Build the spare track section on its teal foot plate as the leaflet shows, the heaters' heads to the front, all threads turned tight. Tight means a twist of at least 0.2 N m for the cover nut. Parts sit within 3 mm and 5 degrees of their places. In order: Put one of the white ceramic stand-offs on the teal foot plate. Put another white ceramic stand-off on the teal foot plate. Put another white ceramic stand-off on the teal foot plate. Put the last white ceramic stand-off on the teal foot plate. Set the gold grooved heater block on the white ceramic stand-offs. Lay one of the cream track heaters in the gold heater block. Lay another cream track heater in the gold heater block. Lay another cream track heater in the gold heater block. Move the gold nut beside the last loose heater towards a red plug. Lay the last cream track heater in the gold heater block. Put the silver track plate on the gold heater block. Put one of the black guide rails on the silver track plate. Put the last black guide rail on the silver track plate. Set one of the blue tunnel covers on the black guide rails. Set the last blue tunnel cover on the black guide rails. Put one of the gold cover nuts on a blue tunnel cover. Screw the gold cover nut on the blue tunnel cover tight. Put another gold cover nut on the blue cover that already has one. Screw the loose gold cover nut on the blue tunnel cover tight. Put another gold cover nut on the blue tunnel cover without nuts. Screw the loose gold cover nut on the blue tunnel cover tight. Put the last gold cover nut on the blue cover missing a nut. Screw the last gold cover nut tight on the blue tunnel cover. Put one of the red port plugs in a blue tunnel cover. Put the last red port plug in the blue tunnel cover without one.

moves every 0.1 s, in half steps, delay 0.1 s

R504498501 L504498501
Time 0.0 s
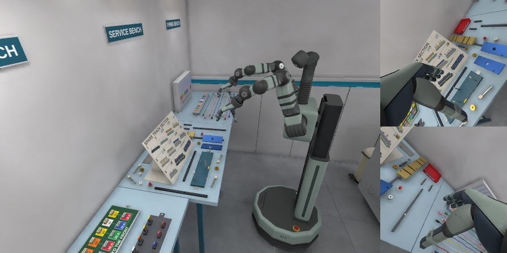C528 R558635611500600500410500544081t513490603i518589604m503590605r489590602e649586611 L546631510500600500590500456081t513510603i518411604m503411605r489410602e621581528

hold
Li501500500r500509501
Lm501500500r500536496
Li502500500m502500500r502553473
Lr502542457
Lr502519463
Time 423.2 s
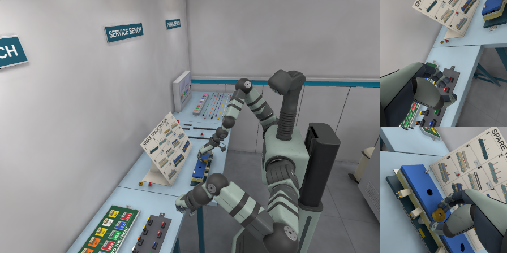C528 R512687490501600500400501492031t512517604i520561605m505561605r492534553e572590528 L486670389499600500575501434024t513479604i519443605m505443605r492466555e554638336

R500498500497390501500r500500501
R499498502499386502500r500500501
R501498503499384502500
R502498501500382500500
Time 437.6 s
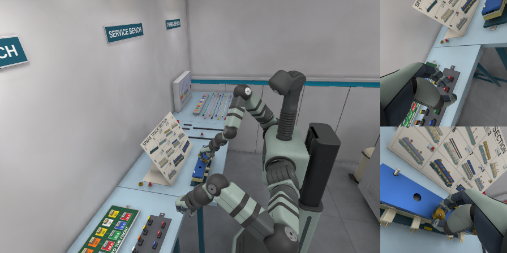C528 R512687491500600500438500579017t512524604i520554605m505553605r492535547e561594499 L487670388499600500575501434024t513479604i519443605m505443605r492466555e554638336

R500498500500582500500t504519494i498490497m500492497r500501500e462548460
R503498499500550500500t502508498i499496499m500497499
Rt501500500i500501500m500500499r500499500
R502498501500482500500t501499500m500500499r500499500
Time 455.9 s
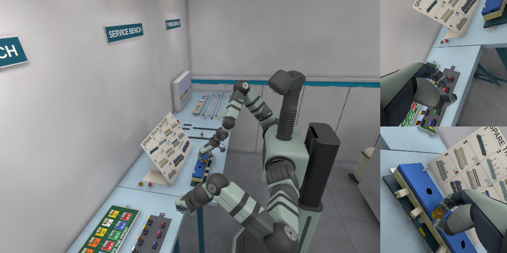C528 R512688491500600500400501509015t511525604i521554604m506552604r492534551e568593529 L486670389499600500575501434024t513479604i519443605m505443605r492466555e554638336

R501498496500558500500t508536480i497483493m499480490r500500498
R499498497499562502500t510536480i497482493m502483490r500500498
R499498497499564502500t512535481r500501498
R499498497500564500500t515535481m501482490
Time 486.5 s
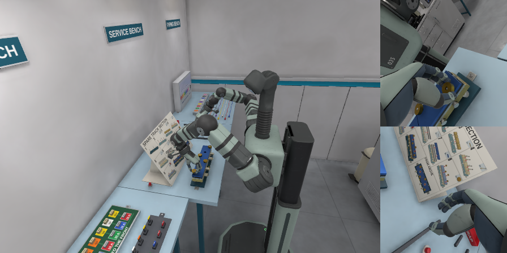C528 R511672571500600499402500481032t513517605i520561605m505562605r492534555e598634582 L495687469500600500409500541020t515477604i521445605m505443605r492464547e511599433

L501498498500410500500m500499500
L501500496500394500500t499503500i499497500m500497500
L501500496500388500500t500503499
L503498497500388500500
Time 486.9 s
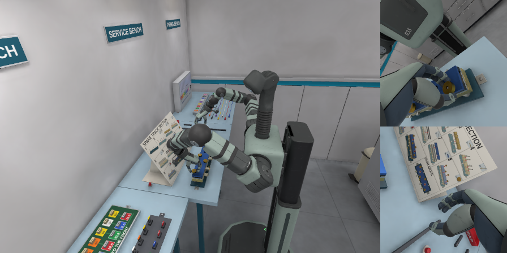C528 R510672571500600499402500481032t513517605i520561605m505562605r492534555e598634583 L495687469500600501401500483023t513478604i521443605m505442605r492464547e503601415

L503496499500388500500t500502500i500499500r500501502
L503498499500388500500i500499500r500501504
L501498498500388500500i500499500m500499500r500501504
L501498498500388500500i500499500r500501505e522492453
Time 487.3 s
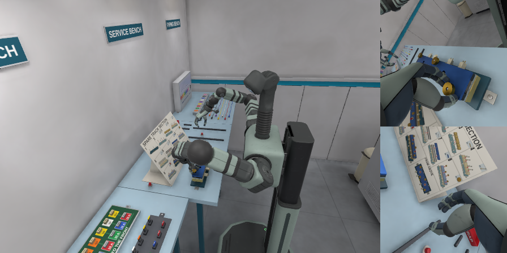C528 R511672571500600499402500481032t513517605i520561605m505562605r492534555e598634583 L495686469499600500448500415028t513481604i520441605m505440605r492465549e504603392

L500500500500386500500r500501504
L498500499500388500500r500500503
L498498499499398502500r500500502e523458551
L500498500499406502500
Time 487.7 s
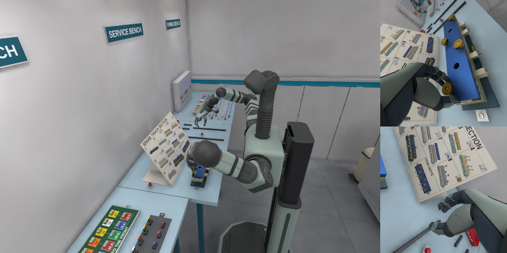C528 R510672571500600499402500481032t513517605i520561605m505562605r492534555e598634583 L495687469500600500530499405029t513482604i520440605m505439605r492466554e509598388

L502498501502408501500
L503498499502410501500
L501498498500408500500e553470627
L501498498500398500500
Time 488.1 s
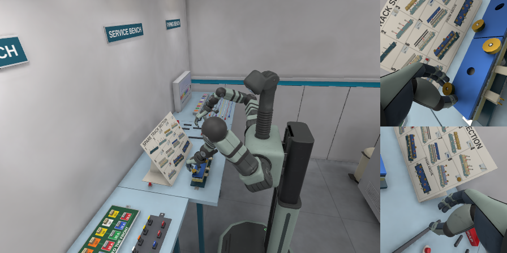C528 R511672571500600499402500481032t513517605i520561605m505562605r492534555e598634582 L495687469500600499588499453029t513482604i520440605m505439605r492466555e521585417

L499500497502390501500e548506618
L499500497501386503500e527522600
L501500498502396501500e492538572
L503500499500438500500e472534534
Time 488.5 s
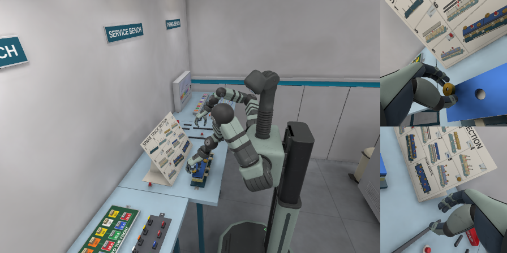C528 R511672571500600499402500481032t513517605i520561605m505562605r492534555e598634582 L495687469500600499595500533029t513482604i520440605m505439605r492466555e526589438

L501500496500480500500e466526506
L502498494500494500500t500499500i500501500m500501500e473518498
L502498494500472500500t500496500i500504500m500505500e501510520
L503500499500452500500i500504500
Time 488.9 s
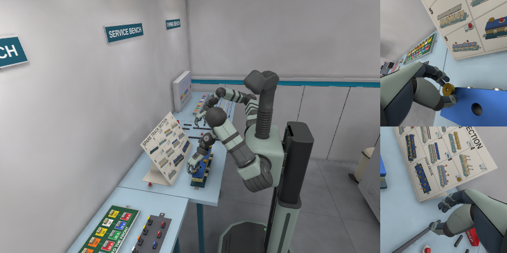C528 R510672571500600499402500481032t513517605i520561605m505562605r492534555e598634582 L495687469501600499587500550029t513481604i520440605m505439605r492466555e521593438

L504500501500464500500t499496500i500504500m500505500
L501500498500486500500t500502500i500504500m500505500
Lt500499500i500501500m500501500
Lt501491498i499503499m500503498r500500499
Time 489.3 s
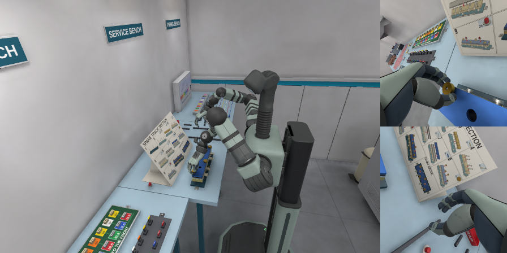C528 R511672572500600499402500481032t513517605i520561605m505562605r492534555e598634582 L495687469501600499572500569022t513478604i520444605m505444606r492466555e523594443

L503500499500506500500t501484496i499506498m500506497r500500497
L501500498500530500500t502482495i499508498m500508497
L501498498500560500500t502482494i499509497m500509497r500500498
L499498497502586501500t502482494i499510497r500500498
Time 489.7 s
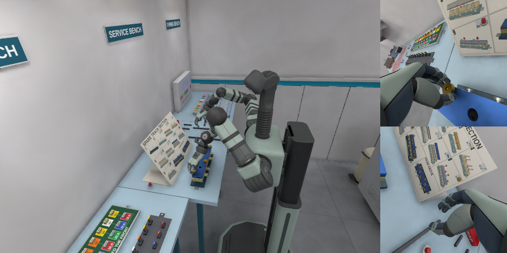C528 R511672572500600499402500481032t513517605i520561605m505562605r492534555e598634582 L495687469501600499582500557018t513476604i520445605m505446605r492466553e523592439

L499498497502604501500t502481494m500509497r500500498
L501498498500610500500r500500498
L501500498500610500500t502480493r500500498
L501500498503602499500r500500498e437524365
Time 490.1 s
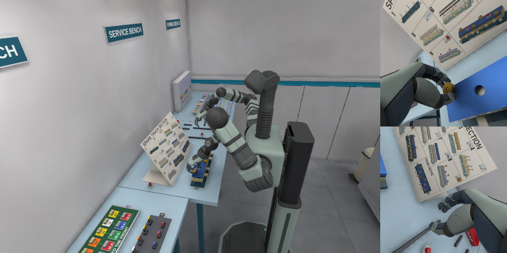C528 R511672571500600499402500481032t513517605i520561605m505562605r492534555e598634582 L495687469500600499599500483018t513477604i520446605m505447605r492466550e518588419

L503498499503594499500r500499498
L503500499500592500500
L503500499499592502500
L503498499499592502500i498510497r500499499
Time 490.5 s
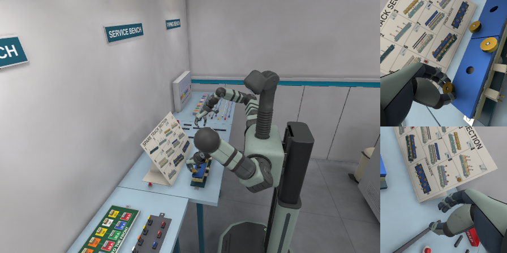C528 R510672571500600499402500481032t513517605i520561605m505562605r492534555e598634582 L495687469501600500570500428017t513476604i520446605m505447605r492465548e508596397

L503500499500600500500e475564431
L501500498500610500500
L501500498502614501500
L503500499500614500500
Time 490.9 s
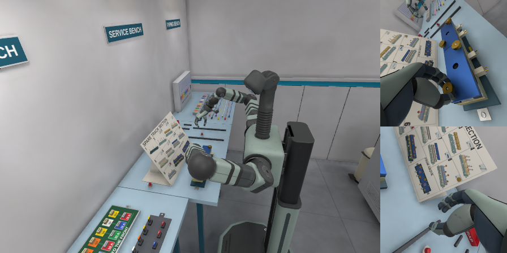C528 R510672571500600499402500481032t513517605i520561605m505562605r492534555e598634583 L495686469500600500502500400018t513476604i520446605m505447605r492464547e503609382

L503500499500614500500
L503500499500614500500
L503500497500612500500
L503500497500612500500
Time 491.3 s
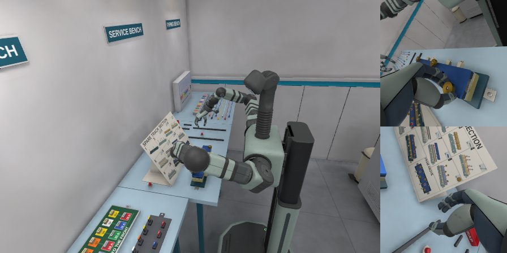C528 R510672571500600499402500481032t513517605i520561605m505562605r492534555e598634583 L495687469500600500419500442017t514476604i520445605m505447605r492464547e499606402

L501500496500612500500
L501500496500610500500t500481493
L501498496500594500500
L501498496500572500500t500486496i499508498m499507498
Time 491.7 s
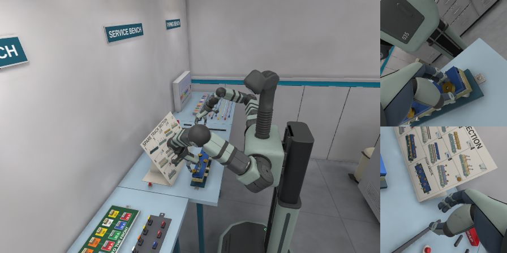C528 R511672571500600499402500481032t513517605i520561605m505562605r492534555e598634583 L495687469500600500401500511017t514476604i520445605m505447605r492464547e505601424

L501500496502542501500t500495499i500503499m500502499
L501498496502510501500t500501500i500499500m501500500
L501500496500474500500m501499500e484506479
L501500498500440500500i500499500
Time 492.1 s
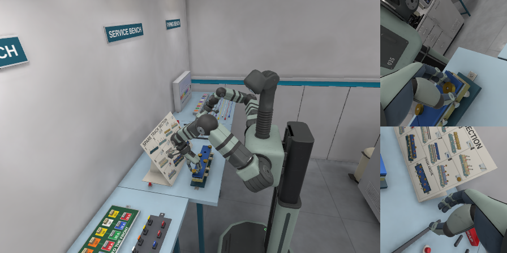C528 R511672571500600499402500481032t513517605i520561605m505562605r492534555e598634582 L495687469500600500410500544020t514477604i520444605m505446605r492464547e512599435

L499500497500412500500t500500499m500499500
L501500496500396500500t501503500i500497500m499497500
L501498496500390500500t501504500i499496500m499496499
L503498497500388500500i499496500
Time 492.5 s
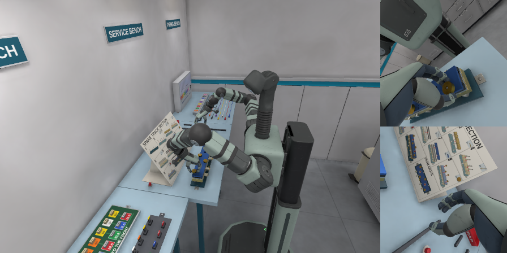C528 R510672571500600499402500481032t513517605i520561605m505562605r492534555e598634582 L495687469500600500401500485024t513479604i520442605m506443606r492464547e504601417

L503498499500386500500i500499500m500498500r500501502
L503498499500386500500t499501500r500501504
L503498499500388500500r500502505e518502423
L501498498499388502500r500501505
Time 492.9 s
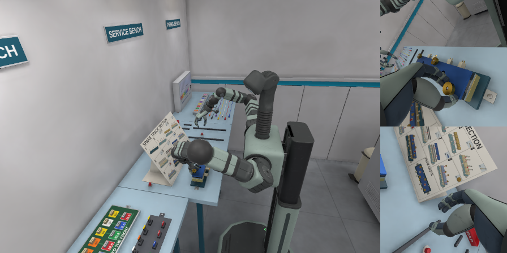C528 R510672571500600499402500481032t513517605i520561605m505562605r492534555e598634583 L495687469500600500447500415030t514482604i520439605m505440605r492465549e503603392

L499498497499388502500r500500504
L500498500500388500500
L500498500502396501500t500500501e520460548
L500498500501406503500r500500501
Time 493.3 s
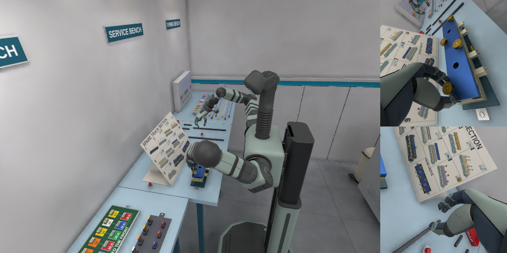C528 R511672571500600499402500481032t513517605i520561605m505562605r492534555e598634582 L495687469500600499528499404030t513482604i520440605m505440605r492466555e509598388

L500498500502410501500
L502500501500408500500e555452627
L502498501500406500500e554472629
L501498498502400501500
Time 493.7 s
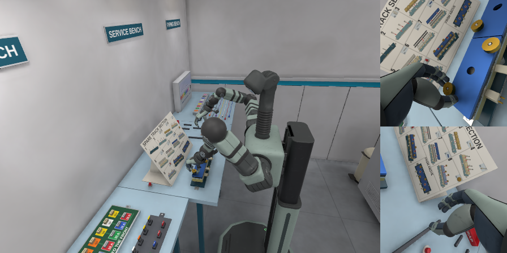C528 R511672571500600499402500481032t513517605i520561605m505562605r492534555e598634582 L495687469500600499588499452030t513482605i520440605m505440605r492466556e521586416

L499500497502390501500
L499500497500386500500e532520604
L501500498500394500500e492538574
L503500497502434501500e469536537
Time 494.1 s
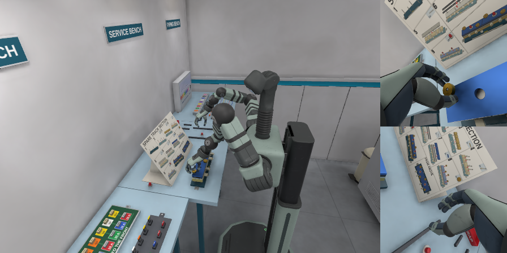C528 R511672571500600499402500481032t513517605i520561605m505562605r492534555e598634582 L495687469501600499598500521030t513482605i520440605m505440605r492466556e528587435

Le467524509
L502500494500494500500t500497500i500502500m500502500e472518500
L501498496500474500500t500494500i500505500m500505500e499512519
L503498499500452500500t500494500i500506500m500505500
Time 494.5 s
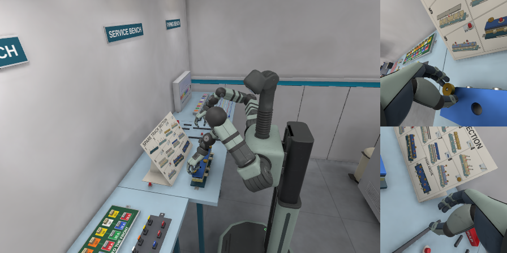C528 R510672571500600499402500481032t513517605i520561605m505562605r492534555e598634582 L495687469500600500587500550029t513481605i520440605m505440605r492466556e521593438

L502498501499462502500t500499500i500506500m500505500
Li500506500m500505500
L501500496500498500500t500494498i500502499m500502499
Lt501485496i499505498m500505497r500500498
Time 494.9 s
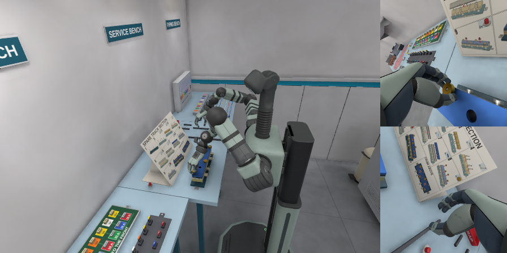C528 R510672571500600499402500481032t513517605i520561605m505562605r492534555e598634582 L495687469500600499572501569020t513479605i520447606m505445606r492466556e523594443

L503500499500504500500t502478493i499508497m500508496
L501500498500526500500t502478493i498510497m500510496r500500497
L501498496500556500500
L500498496501584498500t501479493r500500498
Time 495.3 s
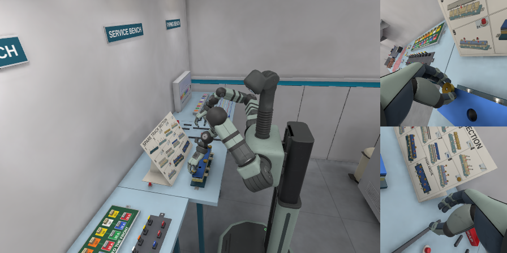C528 R511672572500600499402500481032t513517605i520561605m505562605r492534555e598634582 L495687469500600499578501563017t513476604i520447605m505445605r492466553e523594442

L500500496501602498500r500500498
L501500496502610501500r500500498
L501500496502612501500
L500500496500604500500r500500498e438522368
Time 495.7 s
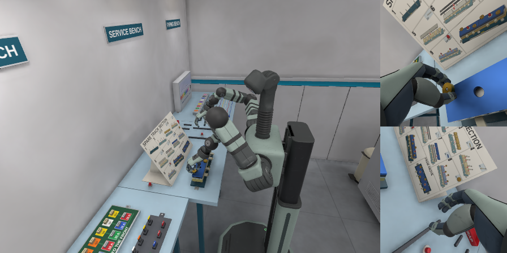C528 R511672571500600499402499481032t513517605i520561605m505562605r492534555e598634582 L495687469500600499600500496017t514476605i519447605m506446605r492466551e521588427

L500500496500592500500
L499500497500588500500
L499500497500588500500t500479492r500499498
L499500497501590498500
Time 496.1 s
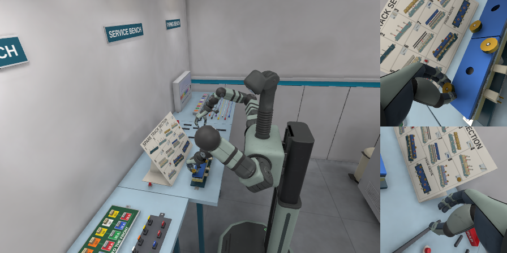C528 R511672571500600499402500481032t513517605i520561605m505562605r492534555e598634582 L495687469500600499565500424017t514476605i519447605m506446605r492466549e507599392

L499500497501598498500
L499500497500608500500e478554457
L499500497500612500500t499479492r499499499
L498500499501612498500
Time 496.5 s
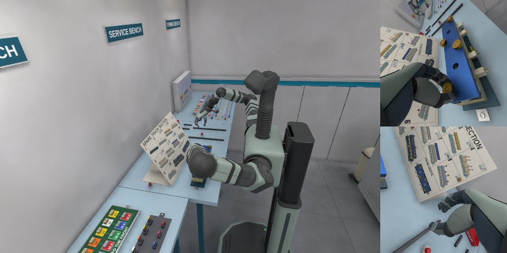C528 R511672571500600499402500481032t513517605i520561605m505562605r492534555e598634583 L495687469499600500506500400017t514476604i519447605m506446605r492465547e503608382

L498500499501614498500
L498498499501614498500
L500500500500614500500
L500500500500614500500
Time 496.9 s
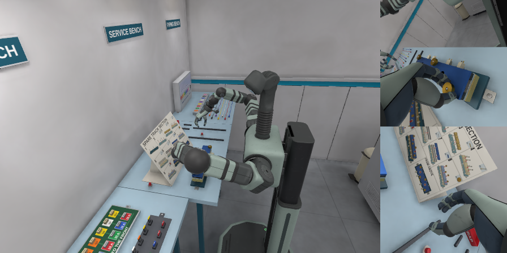C528 R511672571500600499402500481032t513517605i520561605m505562605r492534555e598634582 L495687469499600501429500430017t514476604i519446605m506446605r491464546e499608393

L500498500498612499500
L500500500498612499500t498480493i499510496
L502500501498598499500
L502498501499578502500t498483494i499509497m499508497
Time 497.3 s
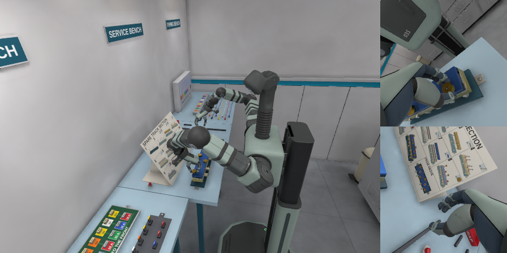C528 R510672571500600499402500481032t513517605i520561605m505562605r492534555e598634582 L495687469500600501400500507017t514475604i520446605m506446605r491464546e504602422

L501498498499550502500t499493498i499504499m500504499
Lt501500500i499500500m501500500
L503498499498482499500t500501500i499499500m500499500e489504489
L501498498498446499500
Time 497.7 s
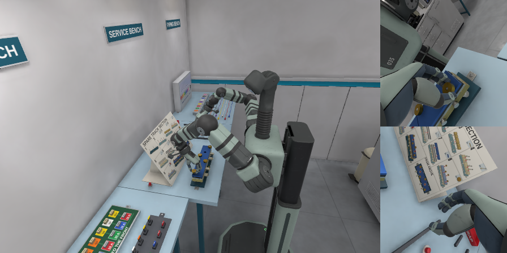C528 R511672571500600499402500481032t513517605i520561605m505562605r492534555e598634582 L495687469500600501410500545019t514477604i520445605m506445605r491464546e512599436

L501500498500418500500t499500500i500499500m500499500
L501500498500398500500t500502500i500498500m500498500
L501498498500390500500t500505500i500495500m500495500r500501502
L501498496500388500500t499504500i500495500m500496500r500501504
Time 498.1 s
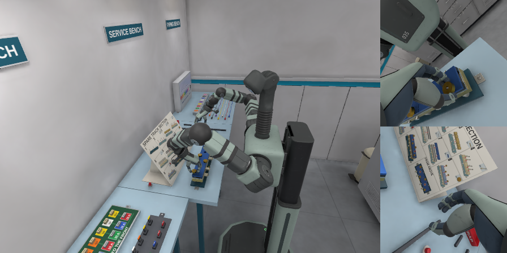C528 R510672571500600499402500481032t513517605i520561605m505562605r492534555e598634583 L495687469500600501402500479024t514479605i520442605m506442605r491464547e502602411

L503498497500388500500i500497500m500498500r500500505
L503498499500388500500i500500499r501501505
L503498499500386500500i500501500r501501504
L501498498500386500500r500501503
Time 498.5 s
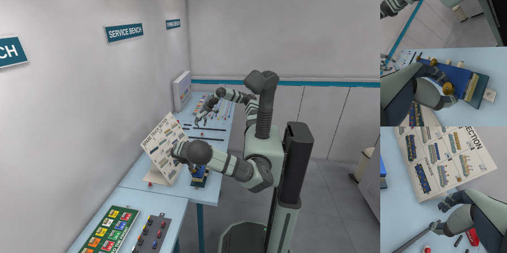C528 R511672571500600499402500481032t513517605i520561605m505562605r492534555e598634583 L495687469500600500442500418030t513482605i520439605m506439606r491465552e502604393

L500498500499388502500
L500498500499388502500r500500501
L500498500500394500500r500500501e524458543
L500498500502404501500
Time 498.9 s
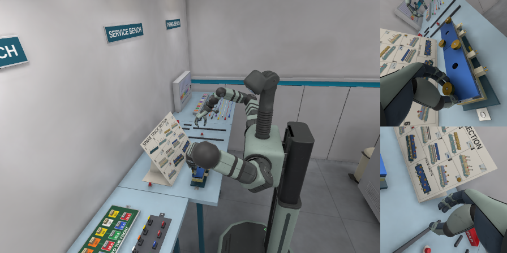C528 R511672571500600499402500481032t513517605i520561605m505562605r492534555e598634583 L495687469500600499534499406030t513482605i520439605m506439606r491466555e510596390

L500500500502408501500
L501500498500410500500
L501498498500410500500e554466629
L501498498502400501500e551484626
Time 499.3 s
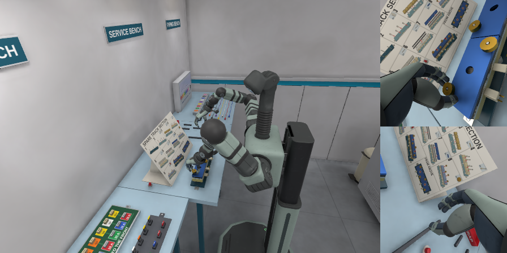C528 R511672571500600499402500481032t513517605i520561605m505562605r492534555e598634582 L495687469500600499586499449030t513482605i520439605m506439606r491466555e520586415

L501500498502392501500
L501500498500388500500
L501498498499388502500t500499500i500502500m500502500e503536584
L501498498501402503500t500495500i500505500m500505500
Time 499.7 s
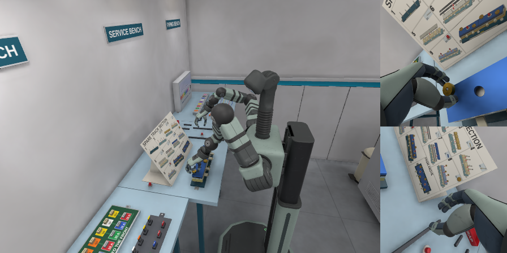C528 R511672571500600499402500481032t513517605i520561605m505562605r492534555e598634582 L495687469500600499596500527030t513482605i520439605m506439605r491466555e527589438

L501500496502420501500i500505500m500506500e472542541
L501500496500452500500t500495500i500506500m500506500
Lt500495500i500506500m500506500
L503500497500498500500t500501500i500506500m500501500
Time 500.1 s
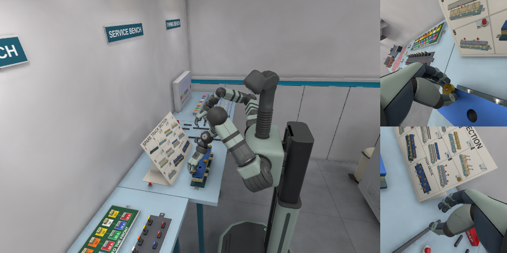C528 R510672571500600499402500481032t513517605i520561605m505562605r492534555e598634582 L495687469500600500573500568021t513478605i520445606m506444606r491466555e523594443

L503500497t500496499i500502499m499503498
L503500497500502500500t501488497i499505498m499507497r500500499
L503500499500524500500t501480494i498509497m499511496r500500497
L503500499500554500500t502478492i498510496m500512495e494486470
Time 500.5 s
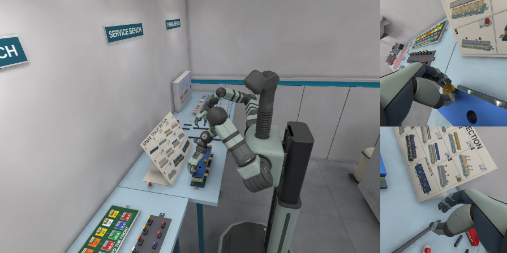C528 R510672571500600499402500481032t513517605i520561605m505562605r492534555e598634582 L495687469500600499574501567018t513477605i520447605m505445606r491466555e524593442

L501500496501582498500i498511496m500512495r500500498
L501500496501602498500t501480493r500500498
L501498496500610500500t500479493r500500498
L501498496500610500500t499479493r500500498e451498386
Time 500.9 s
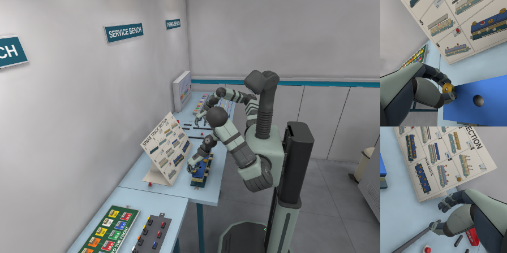C528 R511672571500600499402499481032t513517605i520561605m505562605r492534555e598634582 L495687469501600499598500519017t515476604i520448605m506446605r491466552e522590432

L501500496503602499500
L501500496503594499500r500499498
L501500496500588500500
L500500496500588500500
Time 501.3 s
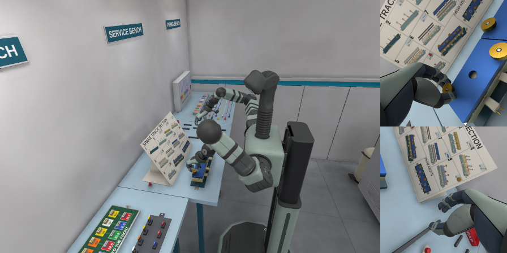C528 R510672571500600499402500481032t513517605i520561605m505562605r492534555e598634582 L495687469500600500583500444017t515476604i520448605m506446605r491466550e511593405

L500500496500590500500t498479493r500499498
L500500496500596500500
L499500497500606500500e478556456
L499500497501612498500
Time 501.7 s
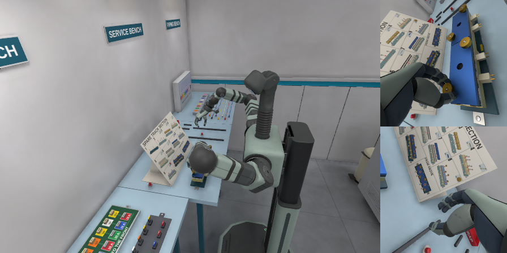C528 R511672571500600499402500481032t513517605i520561605m505562605r492534555e598634582 L495687469499600500519500402017t514476604i520448605m506446605r491464547e503608382

L497500497501614498500
L497500497501614498500
L498500499498614499500
L498500499498612499500
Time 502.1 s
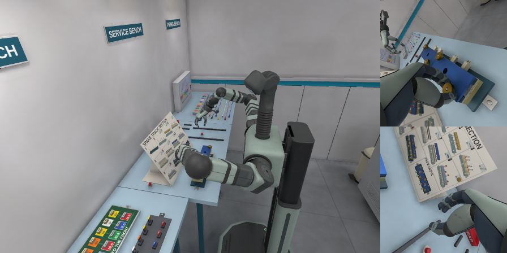C528 R511672571500600499402500481032t513517605i520561605m505562605r492534555e598634582 L495687469499600501447500415017t514476605i520448605m506446605r491464547e500610388

L498498499500612500500t497479492m499511496
L498498499500614500500
L498500499498612499500
L499498502498600499500
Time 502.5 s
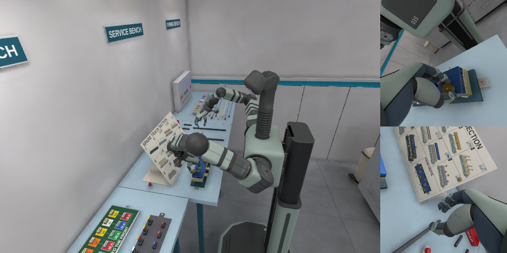C528 R510672571500600499402500481032t513517605i520561605m505562605r492534555e598634582 L495687469500600501400500495017t514476604i520448605m505446606r491464547e504602421

L499498502498582499500t497482494i499510497m500511496
L500498500500552500500t498492498i500504499m500505498
L502498501499522502500t500501500i499500500m499500500
L500498500499486502500i499500500m499500500e495502496
